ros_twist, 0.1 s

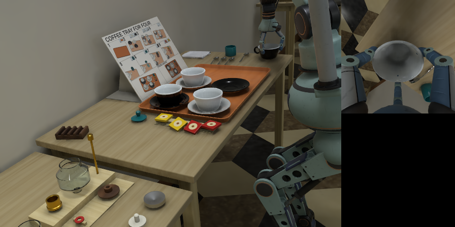R 239 -395 813, -1 -1 -100, 96 28 -1, 91, tips 0 -56 147, 45 26 147, -45 25 147. Base. Camera -246 1337 1305, 49 -77 -41, -86 -49 -11

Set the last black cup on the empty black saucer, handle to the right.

twist: {linear: {x: 0.014, y: 0.122, z: 0.074}, angular: {x: 0.01, y: 0.00, z: -0.32}}
gripper: {position: 0.077}
thumb: {thumb_x: 0.000, thumb_y: 0.000, thumb_z: 0.000}
index: {index_x: 0.000, index_y: 0.000, index_z: 0.000}
middle: {middle_x: 0.000, middle_y: 0.000, middle_z: 0.000}
cmd_vel: {linear: {x: 0.000, y: 0.000}, angular: {z: 0.00}}
